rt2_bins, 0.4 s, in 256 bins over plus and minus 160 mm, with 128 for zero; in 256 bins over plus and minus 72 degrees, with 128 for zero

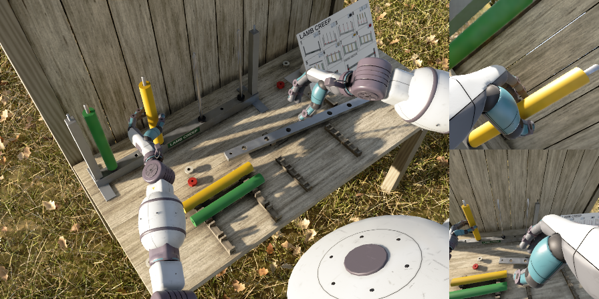R 637 -358 434, 19 42 -89, 91 -42 0, 50, tips 22 23 153, 33 94 155, 9 93 155. L 1062 -63 209, 62 -79 -2, -79 -62 -1, 51, tips 22 -23 153, 33 -93 155, 9 -94 155. Base. Camera 68 269 1326, 51 -32 -80, -58 -82 -4

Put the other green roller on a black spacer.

0 128 128 128 128 128 128 147 128 128 128 128 128 128 128 128 128 103 160 129 128 128 128 147 128 128 128 128 128 128 128 128 128 128 128 128
